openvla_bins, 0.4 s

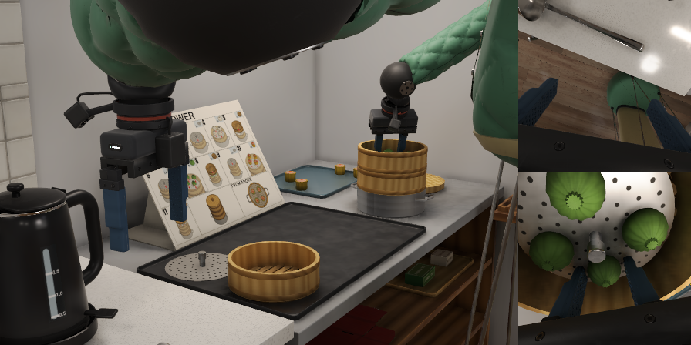R 331 -47 1777, -1 83 56, -100 3 -6, 46. L -130 63 836, 2 97 24, 45 -22 86, 110. Base. Camera 529, -1 -97 -25

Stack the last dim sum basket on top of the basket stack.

123 75 104 126 128 127 106 128 128 128 128 128 128 255 128 128 128
